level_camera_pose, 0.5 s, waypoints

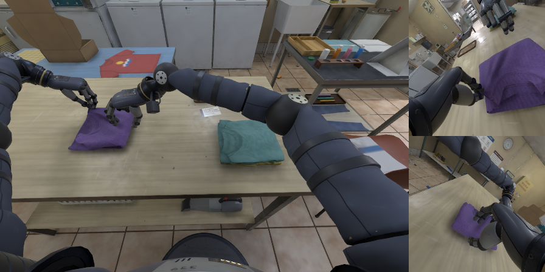R -261 358 357, -34 94 -2, -94 -34 -4, 41, tips 15 19 124, 24 75 126, 6 75 125, -10 40 66, -22 39 59. L -453 390 487, 20 98 1, -93 19 -30, 0, tips 16 -37 126, 25 -51 126, 9 -51 127, -10 -43 56, -22 -42 51. Base. Head 3 50. Camera 1306, 0 77 64, 100 0 0
R435589339466594498406466496041t500500500i500500500m500500500r500500500l500500500 L387597372520598501407519470000t500500500i500500500m500500500r500500500l500500500 B500500500 E500500

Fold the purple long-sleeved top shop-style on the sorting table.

L386599372520598501407519470000t502473489i495513495m497513494
